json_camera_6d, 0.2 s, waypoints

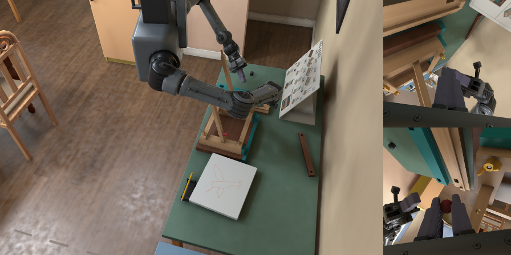R 318 -168 1858, -36 -10 93, -36 93 -4, 18. L 295 -269 1944, 32 92 -24, 72 -40 -57, 0. Base. Camera 1464, -2 -66 -75
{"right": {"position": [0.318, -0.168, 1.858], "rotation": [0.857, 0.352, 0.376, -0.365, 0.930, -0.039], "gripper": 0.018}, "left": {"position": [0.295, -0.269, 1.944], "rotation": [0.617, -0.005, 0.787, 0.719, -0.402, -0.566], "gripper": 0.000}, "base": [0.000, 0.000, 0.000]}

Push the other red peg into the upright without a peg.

{"right": {"position": [0.298, -0.143, 1.852], "rotation": [0.841, 0.269, 0.470, -0.220, 0.963, -0.158], "gripper": 0.000}, "left": {"position": [0.261, -0.251, 1.928], "rotation": [0.448, -0.058, 0.892, 0.839, -0.316, -0.443], "gripper": 0.000}, "base": [0.000, 0.000, 0.000]}
